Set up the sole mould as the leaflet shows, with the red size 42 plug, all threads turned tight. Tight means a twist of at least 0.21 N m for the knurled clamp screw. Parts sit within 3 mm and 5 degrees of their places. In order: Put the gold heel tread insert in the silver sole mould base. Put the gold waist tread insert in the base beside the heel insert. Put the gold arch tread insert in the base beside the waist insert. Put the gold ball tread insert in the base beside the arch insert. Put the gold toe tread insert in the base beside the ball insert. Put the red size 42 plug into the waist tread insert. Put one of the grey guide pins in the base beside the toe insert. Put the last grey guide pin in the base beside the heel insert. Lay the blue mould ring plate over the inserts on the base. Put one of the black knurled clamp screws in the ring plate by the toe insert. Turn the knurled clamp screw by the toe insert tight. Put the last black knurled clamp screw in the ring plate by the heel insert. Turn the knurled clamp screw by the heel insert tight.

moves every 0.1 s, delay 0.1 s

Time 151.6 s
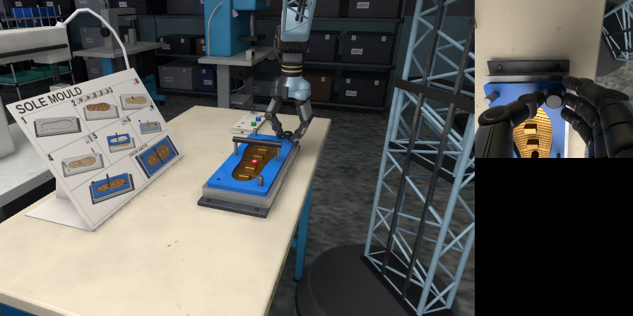C524 R539593507500600500583500445027t500474676i530522678m500524678r470523678e527449419

R500500500500559500500t500516494i500492497m500491497r500494498e450456553
R500499500500558500500
R500499499500558500500i500495499m500489497r500495499
R500499499500558500500t500512496i500498500
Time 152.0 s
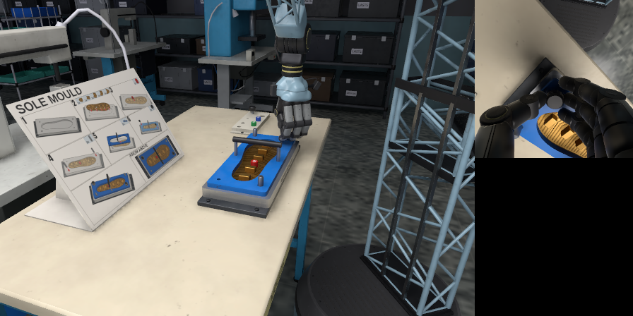C524 R539593507499600501527501404024t500477675i530515675m500525678r470518676e513437435

R500499499499558500500t500510497m500489498r500499501
R500499499499558500500t500508498i500501501m500491498r500501501
R499499499500559500500t500507498i500502501m500492498r500502501
R499499499500560500500t500505498i500503501m500493498r500503500
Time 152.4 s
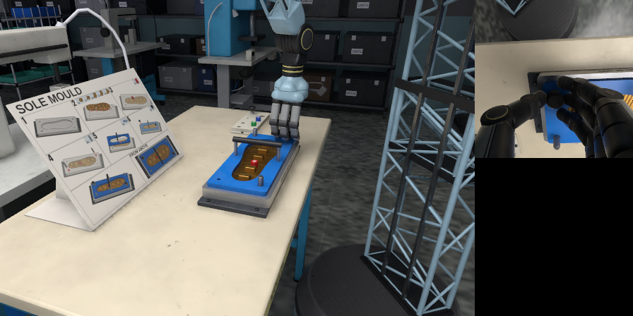C524 R540593507499600500449500414024t500477675i530514676m500525678r470516676e500425462

R499499500499561500500t500503499i500503501m500494499r500504501
R499499500499561500500t500502499i500503501m500495499
R499499501499561500500
R500500501500561500500t500504499m500494498e500493564
